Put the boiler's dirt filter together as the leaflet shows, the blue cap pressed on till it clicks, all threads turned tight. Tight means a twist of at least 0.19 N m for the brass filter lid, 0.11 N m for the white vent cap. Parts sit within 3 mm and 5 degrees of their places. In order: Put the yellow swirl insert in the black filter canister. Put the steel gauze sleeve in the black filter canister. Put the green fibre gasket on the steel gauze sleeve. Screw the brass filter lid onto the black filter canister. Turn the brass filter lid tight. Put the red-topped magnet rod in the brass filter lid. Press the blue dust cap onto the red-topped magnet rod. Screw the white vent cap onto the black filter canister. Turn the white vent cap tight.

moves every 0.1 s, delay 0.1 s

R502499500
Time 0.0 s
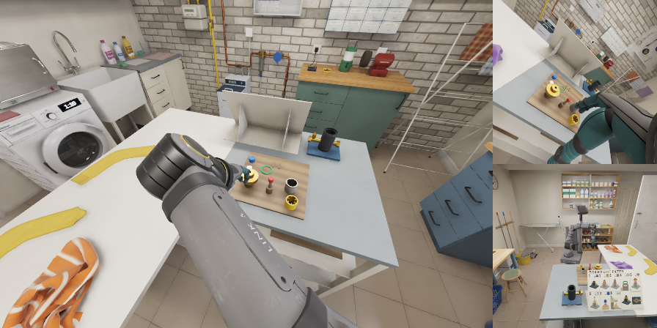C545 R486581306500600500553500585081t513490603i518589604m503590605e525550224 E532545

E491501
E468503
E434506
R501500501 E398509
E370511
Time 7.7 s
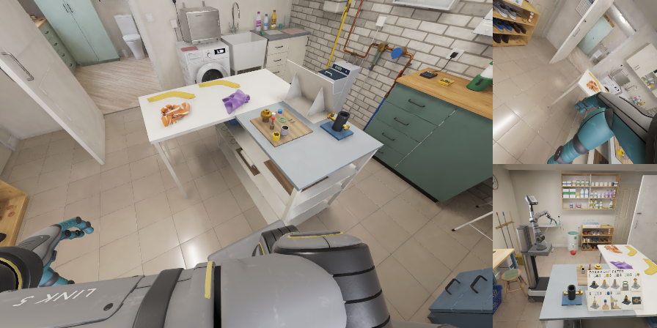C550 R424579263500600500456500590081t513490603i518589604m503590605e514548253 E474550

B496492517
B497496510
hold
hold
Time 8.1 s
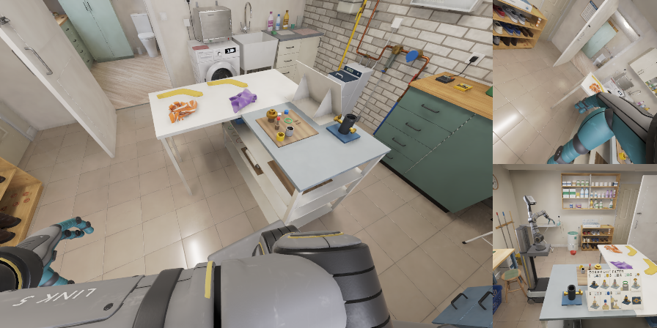C550 R424579263500600500456500590081t513490603i518589604m503590605e514548253 E474550

hold
hold
hold
B500499500
B500494500
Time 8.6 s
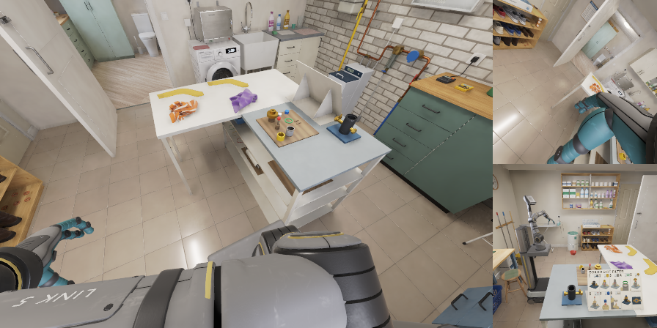C550 R424579263500600500456500590081t513490603i518589604m503590605e514548253 E474550

B501486500
B501476499
B501467499
B501458499
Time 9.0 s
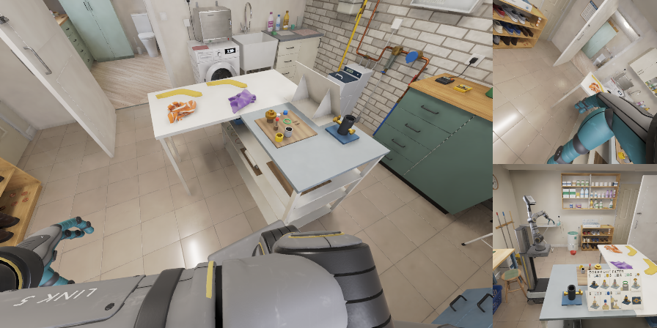C550 R424579264500600500456500590081t513490603i518589604m503590605e516548254 E474550

B502451499
B503444499
B503437499
B503432498
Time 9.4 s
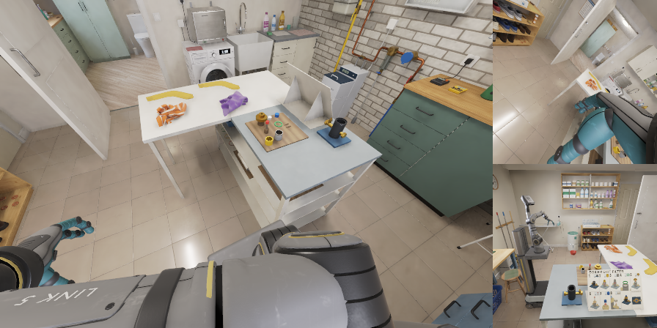C550 R424579263500600500456500590081t513490603i518589604m503590605e517548255 E474550

B502428498
B503425498
B503423499
B503422498
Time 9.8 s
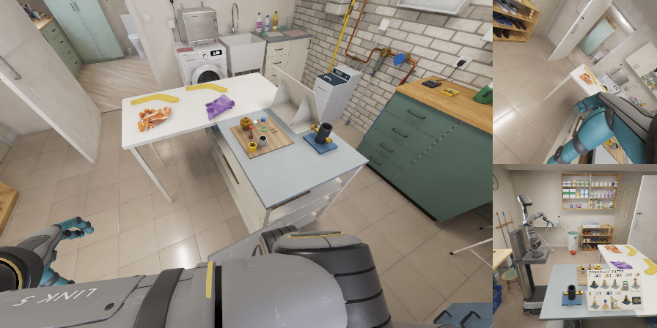C550 R424579263500600500456500590081t513490603i518589604m503590605e518548255 E474550

B503423498
B503425498
B503429499
B502434499
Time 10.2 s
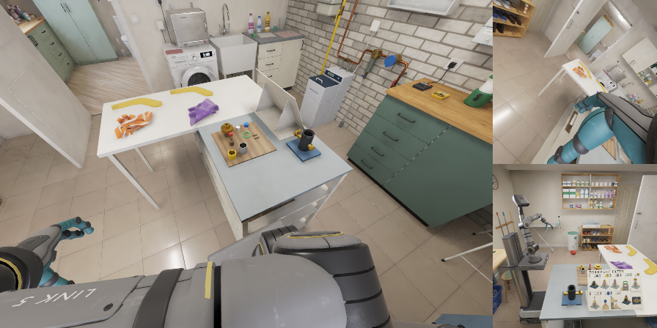C550 R424579263500600500456500590081t513490603i518589604m503590605e517548254 E474550

B502439499
B502445498
B502452499
B502460499
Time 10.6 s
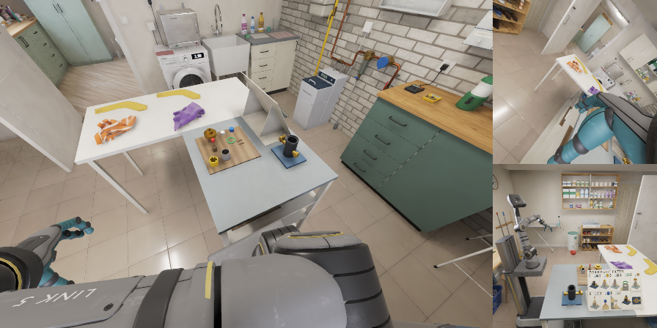C550 R424579263500600500456500590081t513490603i518589604m503590605e515548254 E474550

B501469499
B501479499
B501488500
hold
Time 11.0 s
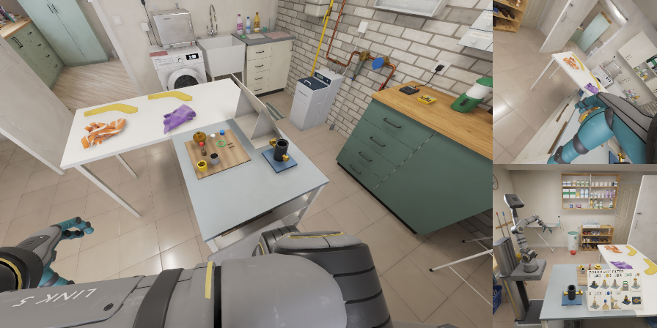C550 R424579263500600500456500590081t513490603i518589604m503590605e514548253 E474550

hold
hold
hold
hold
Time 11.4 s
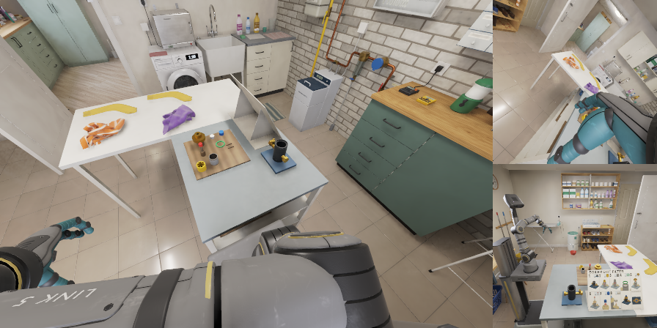C550 R424579263500600500456500590081t513490603i518589604m503590605e514548253 E474550

hold
R500497508498500500500
R498492525494501499500e496497510
R496484552488502499500e491495521
R498477585482504500500e488493534
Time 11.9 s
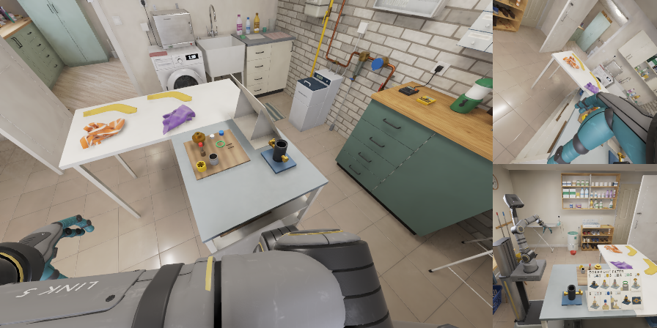C550 R423578267501600497456503590081t513490603i518589604m503590605e513548256 E474550

R506470619477504502500e488492549
R524468652474505507500e492493562
R551470680474505513500
R588479698478507520500
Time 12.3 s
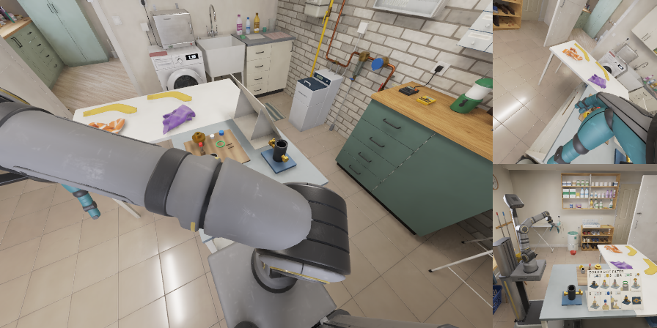C550 R426569304497596472460525588081t513490603i518589604m503590605e510545274 E474550

R629491702486509525500
R668506690496511527500
R699520664507513525500
R716532630516515521500e565531553
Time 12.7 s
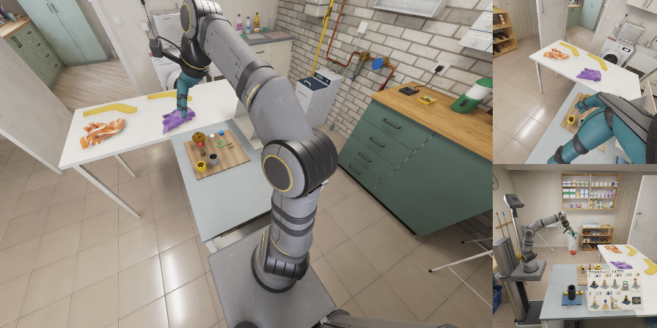C550 R465566366469585458461529587081t513490603i518589604m503590605e521550299 E474550

R717539592522517515500e566534538
R703542558525517508500e562535524
R677540530525516501500e556533513
R644535511521514497500e546529505
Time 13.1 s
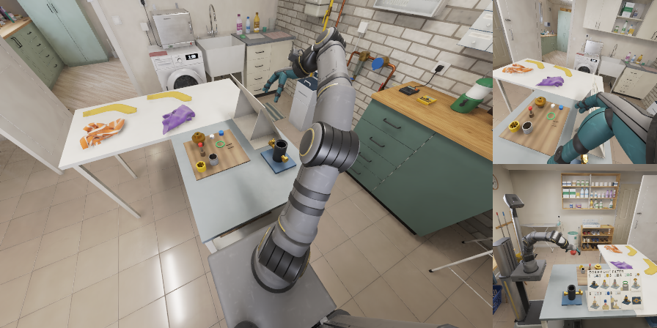C550 R532578398449585485474502597081t513490603i518589604m503590605e541562310 E474550

R606527501516511495500e534522501
R566518498510507496500e521514499
R532509498
hold
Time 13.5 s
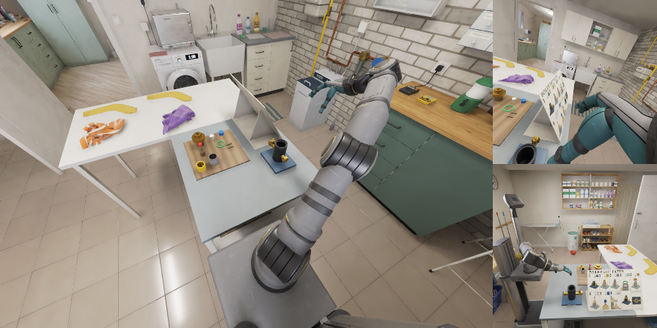C550 R567587400452587506486486598081t513490603i518589604m503590605e550568310 E474550

hold
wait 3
R499499501
R498499501
hold
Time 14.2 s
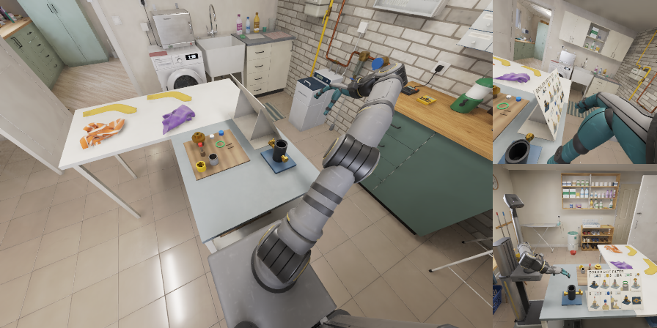C550 R568587399452588507486485598081t513490603i518589604m503590605e551568310 E474550

hold
hold
R497498501
R488493500500497499500
R475487498500494497500
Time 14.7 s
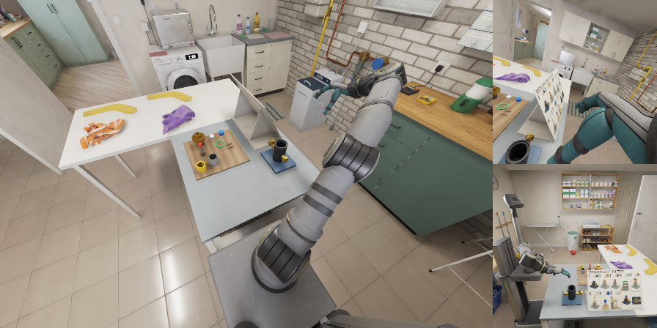C550 R567587400452588507486485598081t513490603i518589604m503590605e550567310 E474550

R457485496500489495500t500505501i500497501m500498500
R442488494500487494500t500502501i500498501
R433494493500485494500t500506501i500496501m500496500
R428499492500485494500t500500501i500499500m500498500
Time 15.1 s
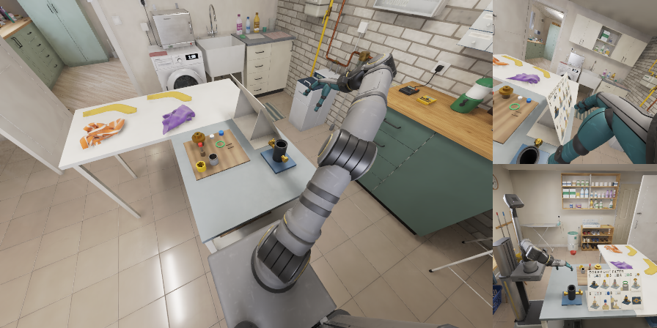C550 R552583398457590501472486595081t513493604i518586605m503588605e543560307 E474550

R428503492500484494500
R428506492501484494500t500499500i500501499m500498500
R428508493501484494500
R428511493501485494500t500502500m500498500
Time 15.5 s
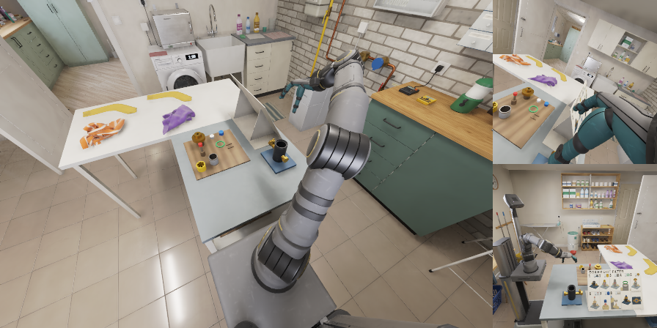C550 R529584395464593495455487588077t513493604i518581607m503585605e534554302 E474550

R429513493501485494500t500503501i500504499
R430515493501485494500t500508502i500501500m500498501
R431517492502484494500t500501500i500501499m500499500
R431519492502484494500t500505501m500498500
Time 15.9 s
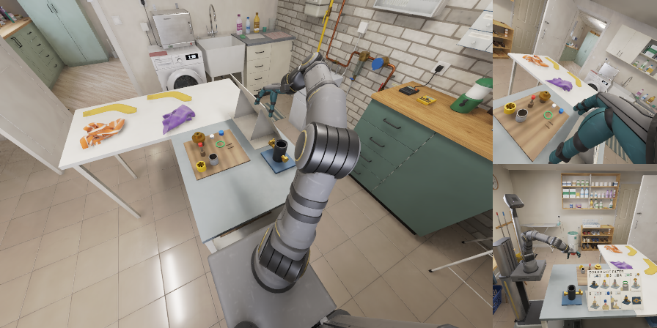C550 R506589393472595491440490579072t513498606i517582606m503583606e528552301 E474550

R431522492503485495500t500497499i500503499
R432524493503485495500t500500499i500502499m500498500
R433527493503485495500i500503499
R435529493503485495500t500501499i500502499m500498500
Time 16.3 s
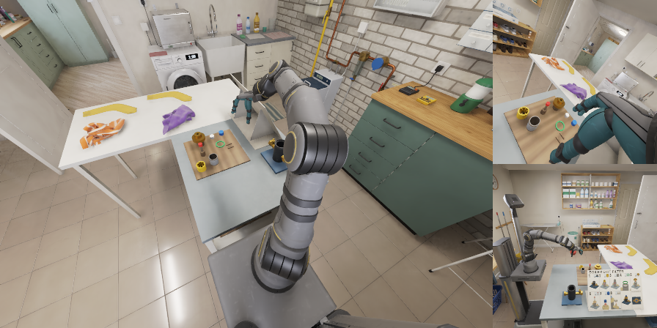C550 R484597390479597489427492567070t513498605i517580607m504582605e523552302 E474550

R436533493503485495500
R438535493504485495500t500501500m500498500
R441540493504485495500t500503500i500506498m500499500
R443542493504485495500t500510501i500501500m500497500
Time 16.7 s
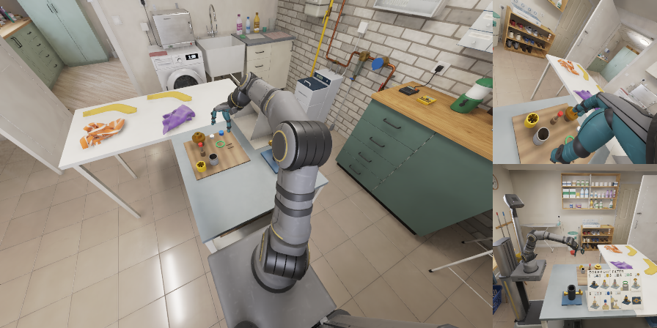C550 R464608388487599490416494554068t513499604i517580607m504580605e519554307 E474550

R447547494504485495500t500501500i501503498m500498500
R450550494505485496500t499500500i501499499m500498500
R456555495505485496500t499500500i500501499
R461558495505485496500t500509500i500501500m500497500
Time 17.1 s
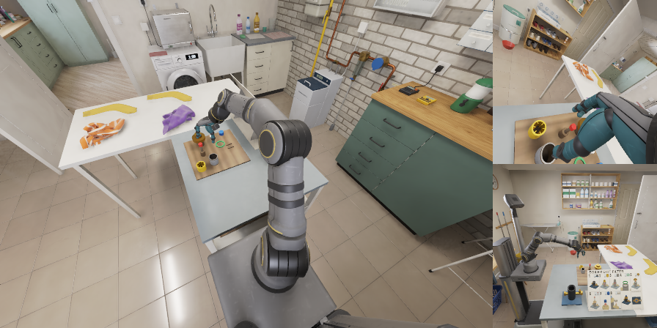C550 R448624386494600493408497538062t513503605i518578607m504578605e513560315 E474550

R468562496505486496500t500500499i500505498m500498500
R474565497505486497500t500499500i500499498m500498500
R483563498505487497500i500497498
R490557498505488498500i500496498
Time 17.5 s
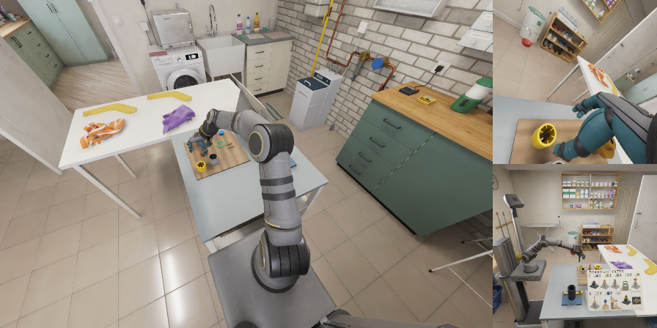C550 R438645385499600497403499523059t512504605i517576606m504575605e508569324 E474550

R495542499t500506500i500506500m500498500
R498528499502496499500t501512500i500502502m500496500
Rt500498500i500500499m500500499
Rt500501500i500492499m500499500
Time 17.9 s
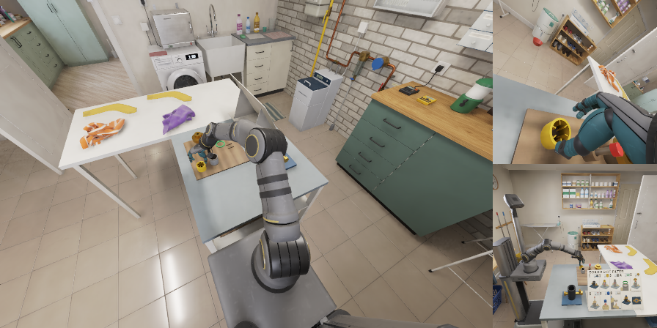C550 R437656384500600501401500516052t513511605i517578607m504573605e507575328 E474550

Rt500493499i500497498m500502500
R501500500
hold
Rt500498500
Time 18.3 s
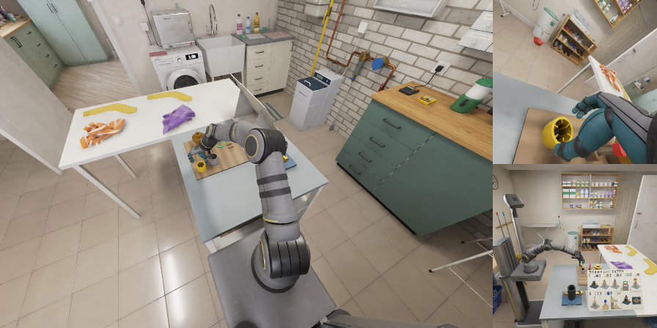C550 R437657384501600501401501516058t513504604i518575605m504575605e507575328 E474550

hold
hold
hold
hold
R502499500
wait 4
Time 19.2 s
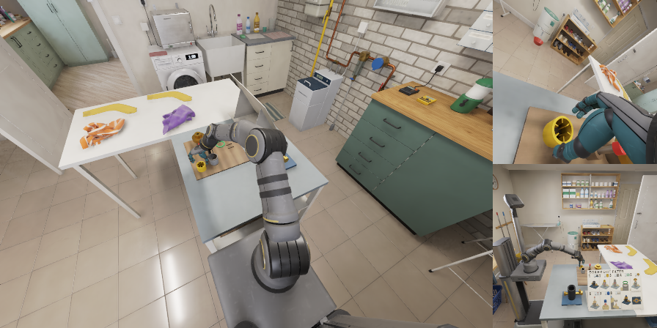C550 R438657384501600501401501516059t513503604i518575605m504575605e507575328 E474550

R500505499i500499500
R500510499499500501500t500501500
R500514499t500506500i500496500m500498500
R500514500t500503500i500497500
R500512500t500503500i500497500
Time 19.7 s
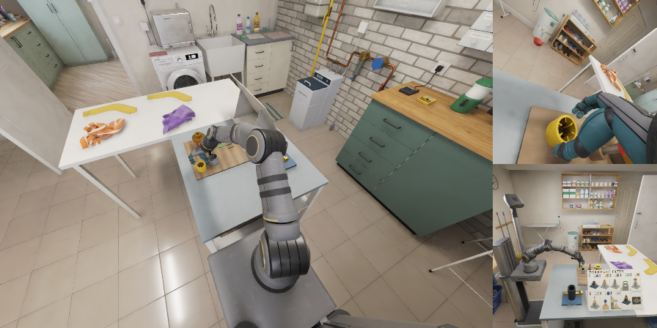C550 R437660384500600500401500516053t513507604i517572605m504573605e507577329 E474550

R501509500t500507500i500494500m500496500
R501506500t500505500m500495500
R501503500t500505500i500495500m500495500
Rt500504500i500495500m500495500
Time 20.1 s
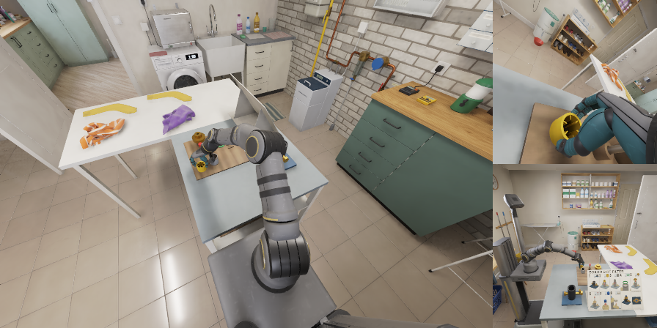C550 R437663384500600500401500516044t513511604i517567605m504569605e507578330 E474550

Rt500504500i501500500m500495500
Rt500499500m500495500
Rt500503500i500498500m500499500
Rt501509499i499494499m500498499
Rt501515498i499491499m500497499
R500500500m500496499
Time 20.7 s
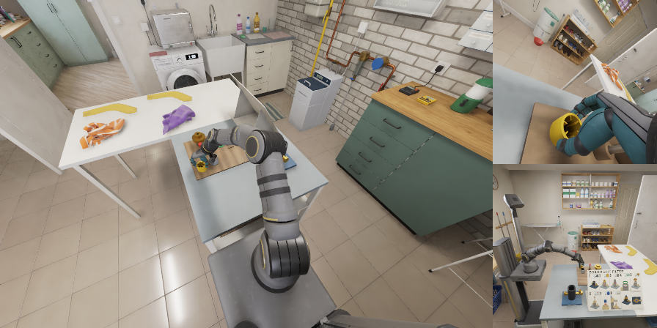C550 R437663384500600500401500516041t513513605i518566605m504566605e507578330 E474550

Rt501514498i500491499m500495499
Ri500490499m500494499
hold
R500496500t500514498
R501490500
R503478500500502500500
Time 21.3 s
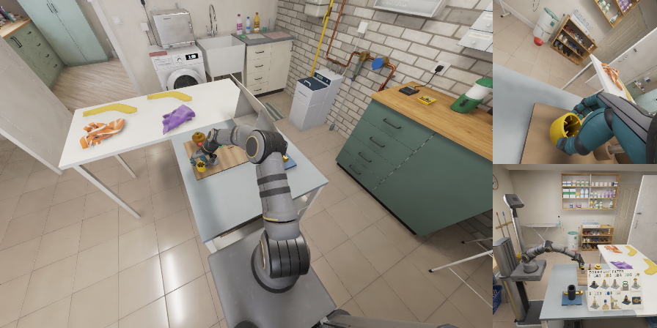C550 R437663384500600500401500516039t513513605i518565605m503566605e507578329 E474550

R507465501500506500500
R515454503500511500500
R527449504500514500500
R539450507500517500500
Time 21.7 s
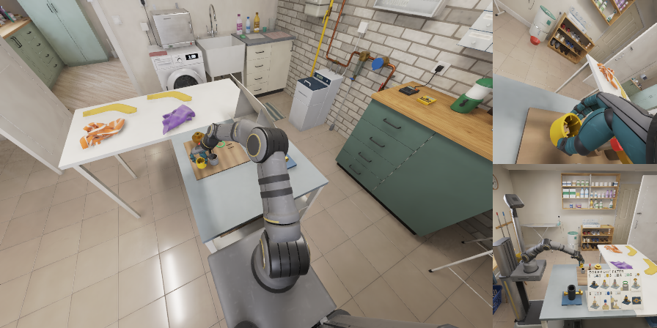C550 R440652384500600500403500523039t512513605i518565605m503566605e510569324 E474550

R549455508500517500500
R555461509500518500500
R559467510500517500500
R561472511500517500500
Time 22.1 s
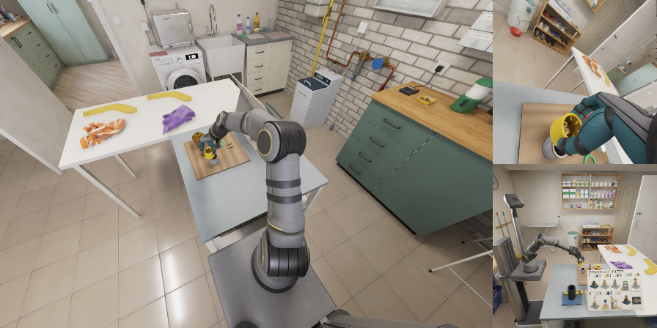C550 R455637387499600500409499542039t512513605i518565605m503566605e516559314 E474550

R563476511500517500500
R565480511499518500500
R566483511499518499500
R567485512499518499500
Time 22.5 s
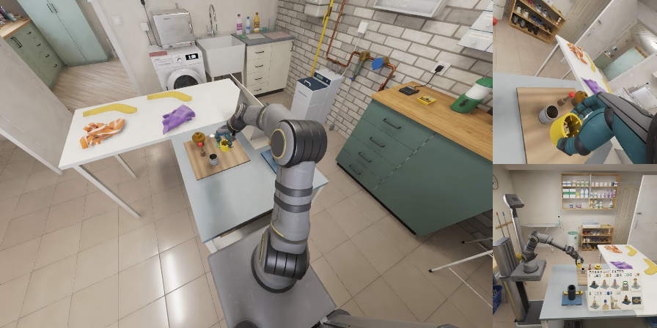C550 R476629391499600501419499559039t512513605i518565605m503566605e521554307 E474550

R567487512500517499500
R567489512500517500500
R567492512500518500500
R567494512500518500500
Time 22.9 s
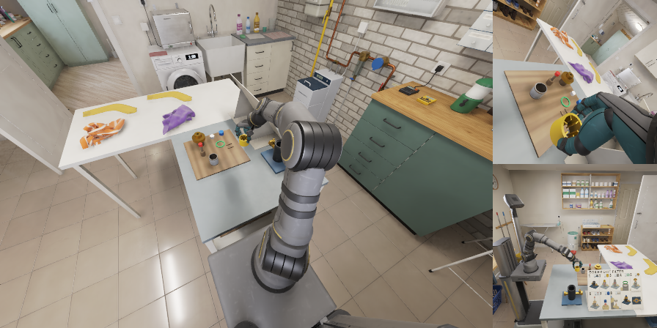C550 R497625394500600500432500573039t512513605i518565605m503566605e525552303 E474550

R568496512500518499500
R568498512500517499500
R567502512500517500500
R563507511500517500500
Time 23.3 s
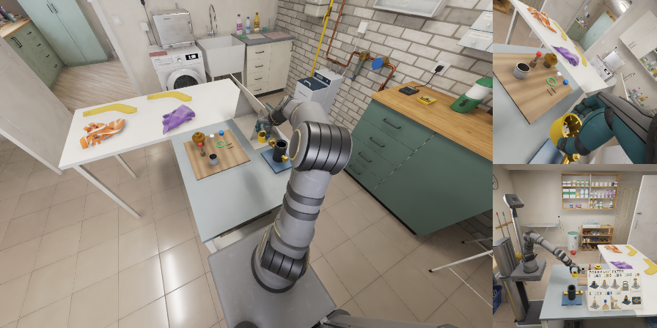C550 R519624398500600500448500585039t512513605i518565605m503566605e529553303 E474550

R556513510500516500500
R542517507500512499500
R525516505500508499500
R510512502
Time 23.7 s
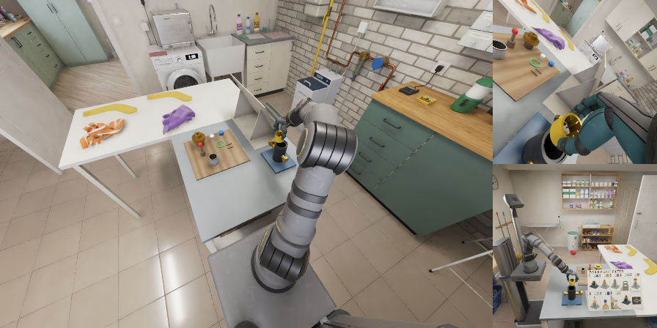C550 R536628401500600500463500593039t512513605i518565605m503566605e532556306 E474550

R502508501
R500505500
hold
hold
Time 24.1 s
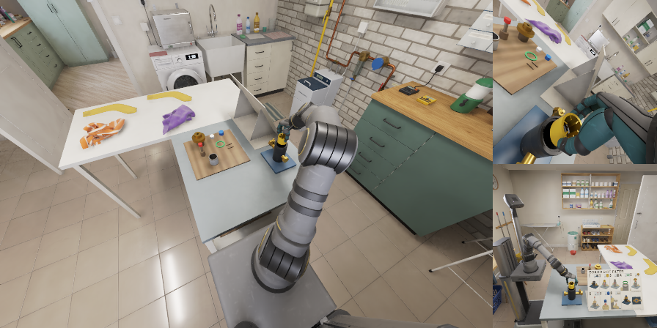C550 R538631401500600500465500594039t512513605i518565605m503566605e533556307 E474550

hold
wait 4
R499504500500500501500
R499508500500500502500
R499510500
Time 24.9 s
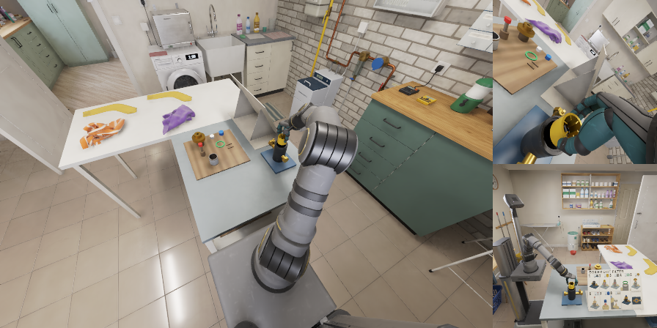C550 R538632401500600500465500594039t512513605i518565605m503566605e533556307 E474550

R499509500
R499507500
R499508500
R500509500
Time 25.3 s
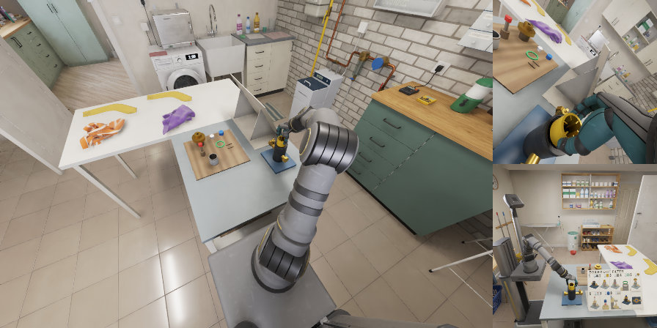C550 R537635401499600500465499594039t512513605i518565605m503566605e534557308 E474550

R500511500
R500508500
hold
hold
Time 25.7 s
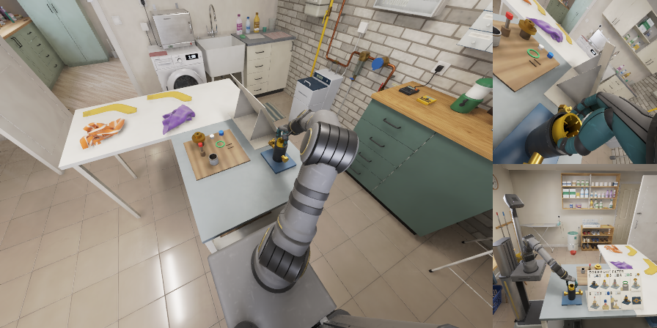C550 R537638401499600500465499594039t512513605i518565605m503566605e535558308 E474550

hold
Rt501511498i499493499m501497499
R500499501t500504500i500498500m500499500
Rt500499500i500501500m500501500
Rt500499500i500501500m500501500
R500497500t500498500i500502500m500502500
R497495500500499500500t500498500i500502500m500503500
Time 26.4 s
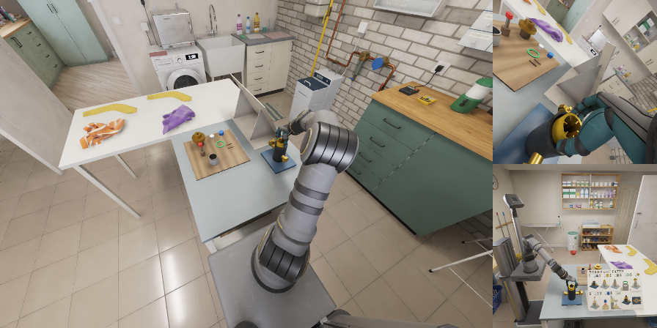C550 R537638401499600500465499594043t512511605i518567605m503567605e535558308 E474550

R483488499500494500500t500494500i500506500m500505500
R466483498500489500500t500494500i500507500m500506500
R447483496500483500500m500504500
R435487495499481500500i500502500
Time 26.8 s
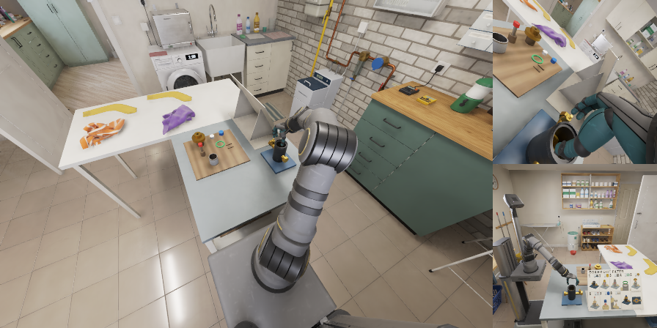C550 R529633401499600500456499590055t512505605i518573605m503573605e532556307 E474550

R428493495500479500500i500501500m500501500
R426497495500479500500
R426500494500478500500
R426502494500478500500m500501500
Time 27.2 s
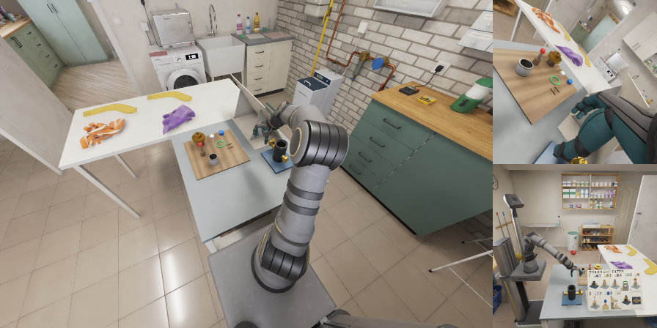C550 R506632399499600500436500577057t512505605i518574605m503574605e528556308 E474550

R426504494500479500500
R426506495500479500500
R426509495500479500500
R427512495501478500500t501499500i499501500
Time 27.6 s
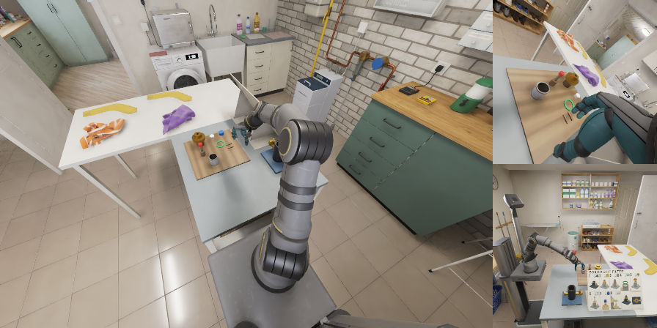C550 R482633397500600499420500559057t512504605i518574605m503575605e523558313 E474550

R428517495501479500500
R431522495501479500500
R441529496501480500500
R454534497501482500500
